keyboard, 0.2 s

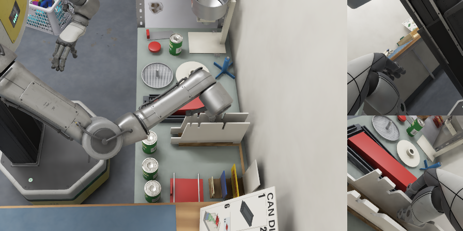R 193 1074 590, 22 95 -22, -3 23 97, 1, tips 17 41 134, 25 60 136, 7 58 135, -11 44 70. L -363 1099 849, -17 89 -42, 33 45 83, 104, tips 9 10 133, 25 -112 135, 7 -113 135, -11 -113 131. Base. Camera 1188, 4 87 49, 100 -5 0

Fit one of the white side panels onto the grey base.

R> r1 x1 index 0 -2 -1 middle 0 -2 -1 ring 0 0 -1
